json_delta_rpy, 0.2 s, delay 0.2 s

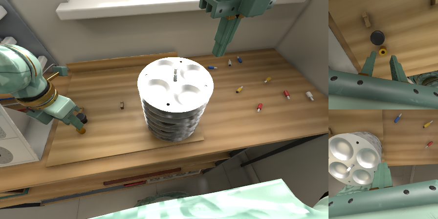R 418 -170 272, 0 1 -100, 18 -98 -1, 0. L 416 233 71, 0 1 -100, -50 -87 0, 33. Base. Camera 180 -12 438, 54 -9 -84, -17 -99 0

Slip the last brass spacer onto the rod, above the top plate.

{"left": {"position": {"x": -0.4, "y": 0.7, "z": -12.5}}}
